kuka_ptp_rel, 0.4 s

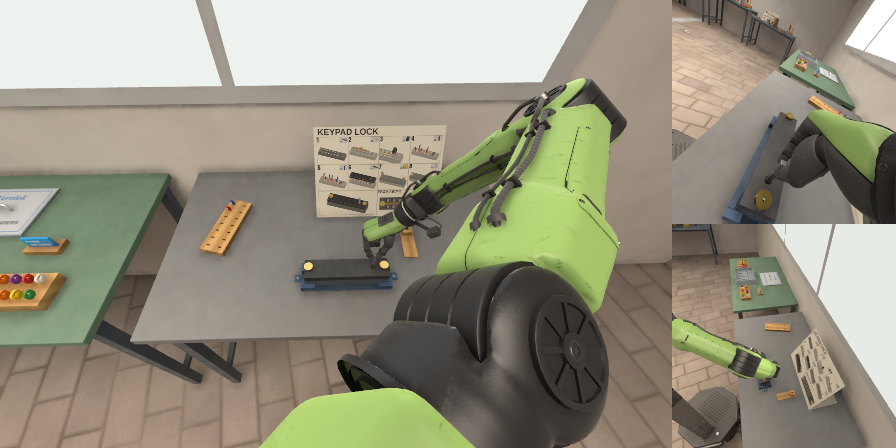R joints -60 96 93 28 64, 312 -418 122, -7 12 -99, 73 68 3, 0, tips 15 37 124, 16 55 126, 6 44 63, -10 42 56. Torso joints 870. Base. Head -46 52. Camera 103 -54 769, 43 -45 -78, -72 -70 0

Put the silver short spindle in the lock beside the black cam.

PTP_REL {A1 -0.01, A2 -0.02, A3 -0.05, A4 0.03, A5 -0.04}
GRIP(0.5)
SET_torso({t1 -2.2})
